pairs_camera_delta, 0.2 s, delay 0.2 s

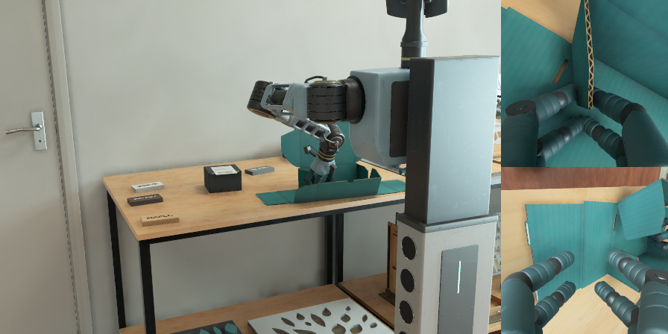R 539 6 1995, -63 78 1, -72 -58 -37, 33, tips 19 -18 131, 19 31 133, -19 19 131, -19 -18 131. L 231 69 1945, -14 77 62, 73 -34 59, 0, tips 19 1 129, 19 -12 130, -19 -7 127, -19 2 128. Base. Camera 545, -3 -97 -23

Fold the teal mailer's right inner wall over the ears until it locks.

R: position x=+27 y=+27 z=+30 rotation rx=-2.2 ry=-0.2 rz=+1.3 grip=-13 thumb thumb_x=+0 thumb_y=+0 thumb_z=-1 index index_x=+0 index_y=-12 index_z=-2 middle middle_x=+0 middle_y=+0 middle_z=+0 ring ring_x=+0 ring_y=-1 ring_z=+0 | L: position x=+3 y=+15 z=+3 rotation rx=-0.2 ry=-0.1 rz=-0.1 grip=+1 thumb thumb_x=+0 thumb_y=-18 thumb_z=-12 index index_x=+0 index_y=+30 index_z=-18 middle middle_x=+0 middle_y=+25 middle_z=-13 ring ring_x=+0 ring_y=-26 ring_z=-18
